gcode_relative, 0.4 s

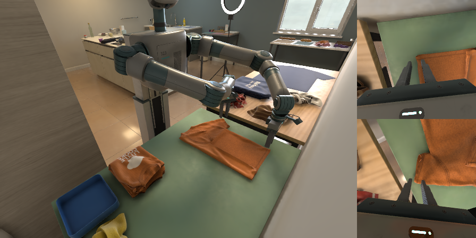R 340 277 42, 0 0 -100, -51 -86 0, 32. L 678 200 42, 1 0 -100, 4 -100 0, 33. Base. Camera 806 -623 699, -59 57 -57, 71 70 -4

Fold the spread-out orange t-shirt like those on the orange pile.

T1 G91 G1 X2.9 Y-0.5 Z-16.1
T2 G91 G1 X2.6 Y-2.5 Z-16.5
